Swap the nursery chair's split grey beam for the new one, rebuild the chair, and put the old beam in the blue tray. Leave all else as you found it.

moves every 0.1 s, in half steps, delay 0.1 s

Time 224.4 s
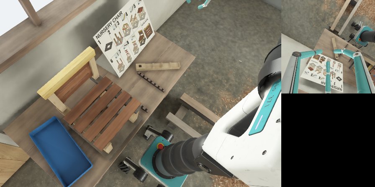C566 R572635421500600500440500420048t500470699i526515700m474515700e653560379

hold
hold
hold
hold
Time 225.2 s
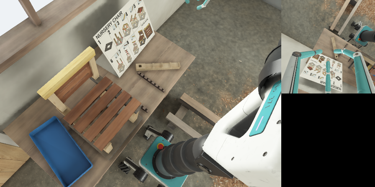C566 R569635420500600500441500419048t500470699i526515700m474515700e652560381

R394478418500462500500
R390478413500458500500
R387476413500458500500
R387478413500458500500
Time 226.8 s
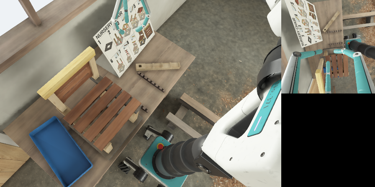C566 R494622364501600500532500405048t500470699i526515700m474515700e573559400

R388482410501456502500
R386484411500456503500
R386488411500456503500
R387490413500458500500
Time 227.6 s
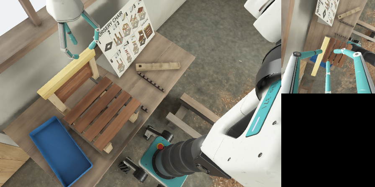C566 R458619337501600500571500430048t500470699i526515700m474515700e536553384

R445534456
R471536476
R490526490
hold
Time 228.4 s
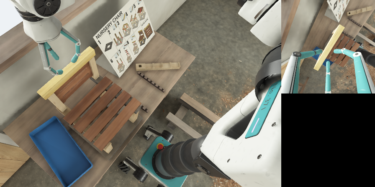C566 R447626329500600500579500439048t500470699i526515700m474515700e526556376

R502510496
R502524496
R503536498
R503540498
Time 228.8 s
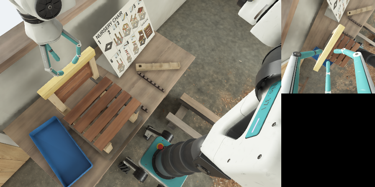C566 R447628329500600500579500439048t500470699i526515700m474515700e526557376

R503540498
R503542498e501518502
R502544496
R502544496
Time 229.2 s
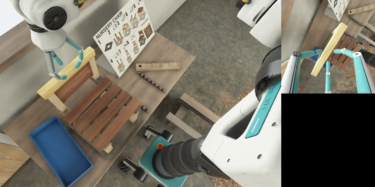C566 R447635329500600500579500439048t500470699i526515700m474515700e526561376

R500530497
hold
hold
R502500496t500502500i497499500m503499500
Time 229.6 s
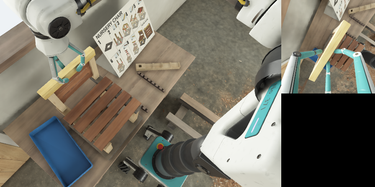C566 R447640329500600500579500439048t500470699i526515700m474515700e526563376

Rt500508500i492496500m508496500
Rt500512500i489494500m511494500
Rt500512500i490494500m510494500
Rt500502499i498498499m502498499
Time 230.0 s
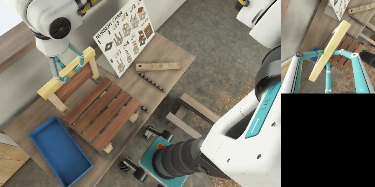C566 R447640329500600500579500439031t500477700i517512700m483512700e526563376

Rt500505497i495494497m505494497
Rt500510496i491491495m509491495
Ri492492496m508492496
Rt500514497i492491497m508491497
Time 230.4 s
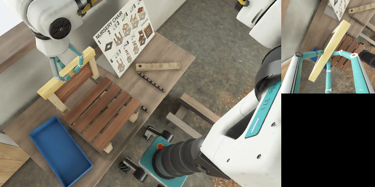C566 R448640329500600500579500439027t500476699i514510698m486510698e526563376

Rt500513497i495491498m505491498
hold
hold
R500482497i495489497m505489497
R502468496t500514496
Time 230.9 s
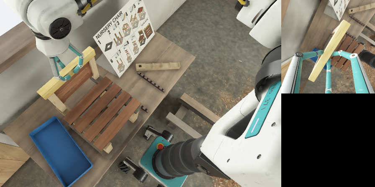C566 R448640329500600500579500439026t500476699i514510698m486510698e526563376

R504452502i495489497m505489497
R508450514
R518454543500504500500i496489497m504489497
R529466573500508500500
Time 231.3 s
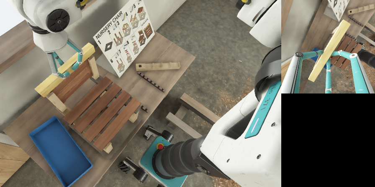C566 R448634330500600500579500439026t500476699i514509698m486509698e528560378

R541484601500512500500e566488552
R547498616500514500500
R553514621502516499500t500515496i497489498m503489498
R556526622502518499500
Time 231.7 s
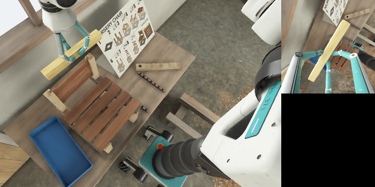C566 R454631344500600500576500435026t500475699i514509698m486509698e537558385

R562538616502518499500
R567546609500518500500
R572558599500518500500e588528538
R576568588502518499500e593528535
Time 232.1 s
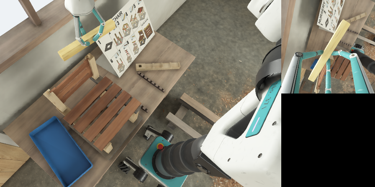C566 R463637364500600500569500428026t500475699i514509698m486509698e551562393

R582576575502518499500e588534528
R585582570502518499500e590538524
R588584563500518500500e593536521
R590586559501518502500e592534516
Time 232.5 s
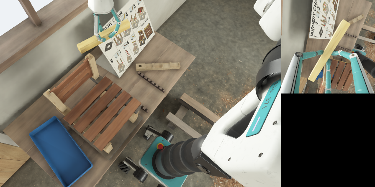C566 R478651380500600500560500420026t500475699i514509698m486509698e569569399

R592586558501518502500e590530513
R592586558503518500500
R590586559502518499500
R590584559500516500500
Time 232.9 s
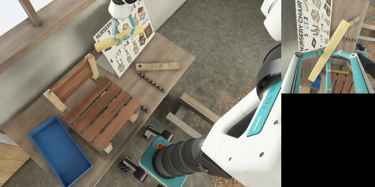C566 R491664389500600500552500415026t500475699i514509698m486509698e581572400

R591584561500516500500
R592582562500518500500
R592582562500518500500
R591582563500518500500
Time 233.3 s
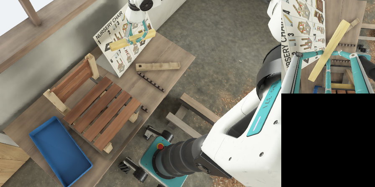C566 R508681401500600500543500409026t500475699i514509698m486509698e596578400

R592582562503518500500t500516495e556514493
R592582562503518500500e550512492
R592580562503518500500
R591582563500518500500
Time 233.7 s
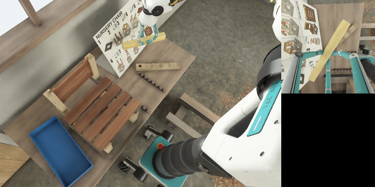C566 R521693410500600500534500406026t500475699i514509698m486509698e603580399

R591582563500518500500
R589582564501518502500
R589580564503518500500
R591580563503518500500
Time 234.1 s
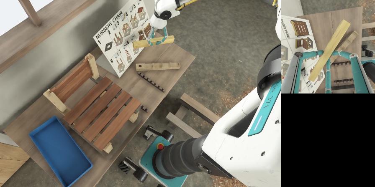C566 R538710423500600500523500403026t500475699i514509698m486509698e610584397

R589582564502518499500
R588582563502516499500
R578578555501514502500e481536494
R565570544
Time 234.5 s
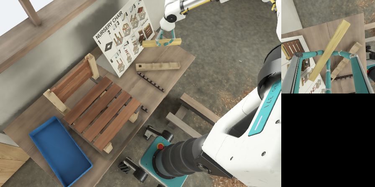C566 R551722432500600500514500401026t500475699i514509698m486509698e610588396

R543556531503506500500
R525544514
R508524504
R503510498
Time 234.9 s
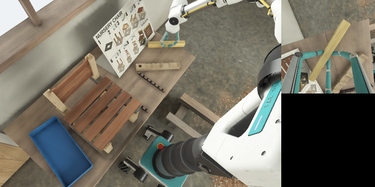C566 R560734439500600500510500400026t500475699i514509698m486509698e606594395

R500500497
hold
hold
R500504493
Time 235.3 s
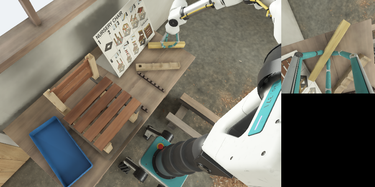C566 R560735439500600500510500400026t500475699i514509698m486509698e606594394

R502512489499500498500t500512496i498493498m502493498
R502516489t500504499i499497499m501497499
R501514492t500499500i501500500m499500500
R501508494t500499500i501501500m499501500
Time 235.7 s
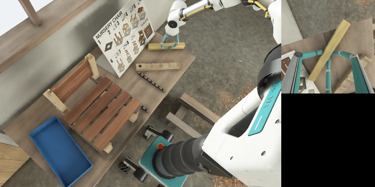C566 R560738438501600500510500400028t500474699i514509698m486509698e604596394

Rt500499500i502501500m498501500
R502498496t500499500i503501500m497501500
Rt500496500i504502500m496502500
Ri503501500m497501500
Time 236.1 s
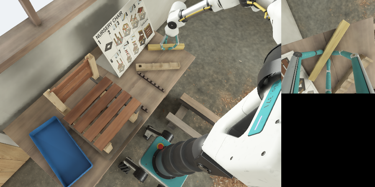C566 R560739438501600500510500400032t500472699i517511699m483511698e604597394

Rt500498500i504502500m496502500
Rt500498500i507503501m493503501
Rt500499500i507503501m493503501
Rt500501500
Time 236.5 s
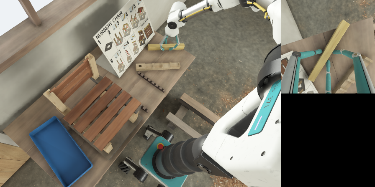C566 R561739438501600500510500400044t500468699i523514699m477514699e604597394

Rt500501500i502501500
R499486496
R494466492
R485442482500498500500t500505500i495497500m505497500
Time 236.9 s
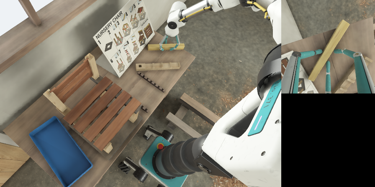C566 R560737438501600500510500400048t500469699i526515699m474515699e605595394

R465424464500494500500t500511500i490494500m510494500
R448412446500490500500t500512500i490494500
R433406432500484500500t500503499i496498499m504498499
R424404424500482500500t500507498i490495497m510494497
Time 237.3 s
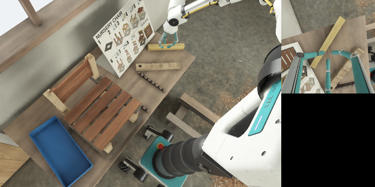C566 R554726432501600500513500401026t500481699i517510699m483510699e609590395

R420404421500482500500t500501500i499499500m501499500e504464509
R418406418498482501500t500505500i494497499m505497499e497468510
R418408418498482501500t500498502i504502502m496502502e490472510
R417410417498480501500t500499501m497502501
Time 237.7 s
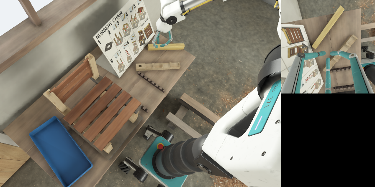C566 R541711420500600500524500403016t500484699i512507698m488507698e612583397

R417408417500480500500
R416408415500480500500
R416410415499482498500
R417410417499482498500
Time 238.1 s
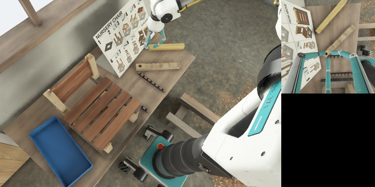C566 R526694404500600500536500407023t500482700i516509700m484509699e607580398

R417410417500482500500
R419410415500482500500e445482509
R419408415500480500500e438476509
R419408415500480500500
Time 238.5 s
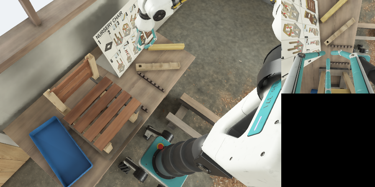C566 R513682393500600501544500410023t500482700i516509700m484509699e601578400

R419408415499480498500
R419408415500482500500
R420408414500482500500
R420408414500482500500
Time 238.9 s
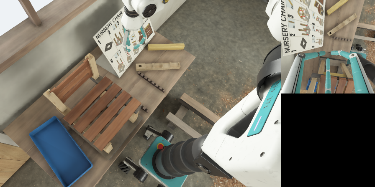C566 R500667379500600501554500416023t500482700i516509700m484509699e588574401

R420410414500480500500
R419410413500480500500e405468486
R418412411499482498500e401464481
R415414410500482500500e397460475
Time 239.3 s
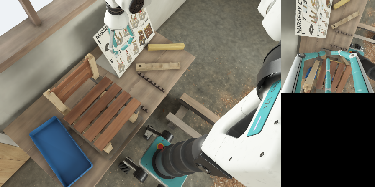C566 R486652365500600501563501422023t500482700i516509700m484509699e573570399

R414420409500482500500e398464469
R412430406498480501500e395466461
R408438403498480501500
R404456401500482500500
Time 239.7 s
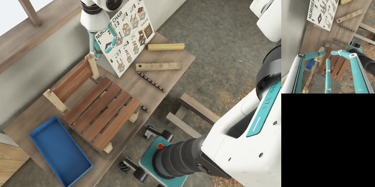C566 R472639351500600500571500429023t500482700i516509700m484509699e554564394

R398472400500482500500
R402498405500484500500
R409522415500486500500
R430540435501490502500
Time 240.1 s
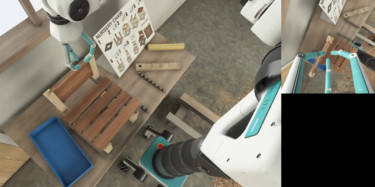C566 R455636335501600500577500437023t500482700i516509700m484509699e535562384

R457544459
R481538479
hold
hold
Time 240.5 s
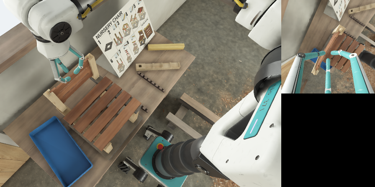C566 R447643329500600501580500439023t500482700i516509700m484509699e526566376

hold
R502500496
hold
hold
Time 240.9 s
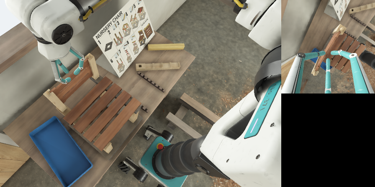C566 R447644328500600501580501439023t500482700i516509700m484509699e526567376

hold
R498510501
R496522505497500500500e503510500
R496534505e502516499
R498536504e502518499
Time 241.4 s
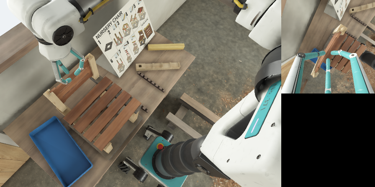C566 R447646329500600500580500440023t500482700i516509700m484509699e526567376

R500526500e503516500
R500514497e500506500
Re500502500
Rt500503500i497499500m502499500
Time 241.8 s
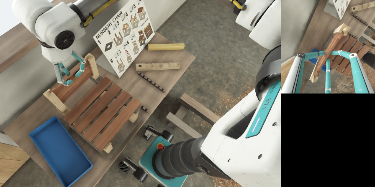C566 R447650330500600499580500439023t500482700i516509700m484509699e526569376

Rt500505500i496497500m504498500
Rt500505500i496497500m504498500
Rt500505500i496497500m504498500
Rt500505500i495498500m504498500
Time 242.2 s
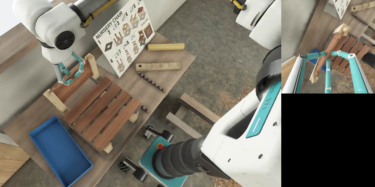C566 R447650330500600499580500439013t500487700i511507700m488507699e526569376

Rt500501500i495497500m504497500
Ri495496499m500499500
Ri495496499m499500500
Rt500501499i495496499
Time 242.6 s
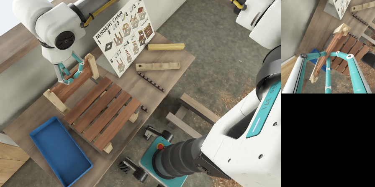C566 R447650330500600499580500439010t500487700i507505700m490506700e526569376

Rt500503499i499498499m501499499
Rt500508497i495495497m507495497
Rt500512496i490492495m512493495
Rt500513496i487490494m513492495
Rm509492496
